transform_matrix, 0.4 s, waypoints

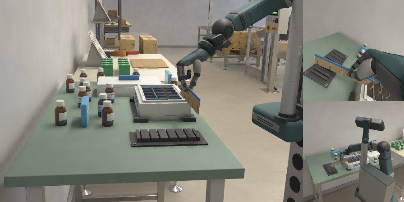R -30 553 140, -24 11 -97, 19 98 7, 0, tips 15 39 124, 16 52 125, 7 44 63. Base. Camera -1088 978 393, 93 -26 -26, -27 -96 2
matrix: -0.953 0.186 -0.237 -0.030 0.164 0.980 0.109 0.553 0.253 0.065 -0.965 0.140; gripper: 0.000; thumb: 0.015 0.039 0.124; index: 0.016 0.052 0.125; middle: 0.007 0.044 0.063
base: 0.000 0.000 0.000

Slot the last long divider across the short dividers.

matrix: -0.953 0.185 -0.238 -0.030 0.163 0.981 0.109 0.552 0.254 0.065 -0.965 0.140; thumb: 0.016 0.045 0.122; index: 0.017 0.045 0.123
base: 0.028 0.000 0.000
